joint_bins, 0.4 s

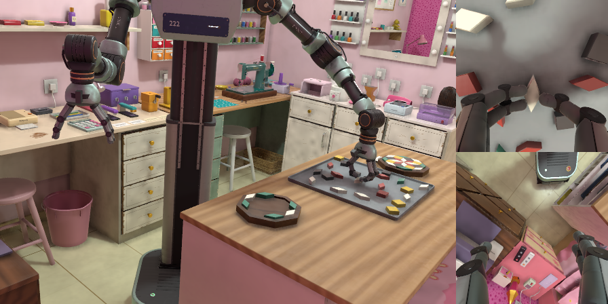R joints 29 7 85 7 -114 -91, 553 -282 242, 0 0 -100, 0 100 0, 126, tips 0 -75 146, 12 74 147, -12 74 147. L joints -24 55 61 70 -53 3, 225 648 26, 0 0 -100, -84 -54 0, 16, tips 0 19 130, 12 -15 131, -12 -14 131. Torso joints 931. Base. Camera 1719 21 629, -94 8 -33, 5 100 8

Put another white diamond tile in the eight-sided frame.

128 128 127 128 128 128 255 128 128 128 128 128 128 128 128 128 111 143 186 111 118 159 3 128 128 128 128 128 128 128 128 128 128 128 128 128
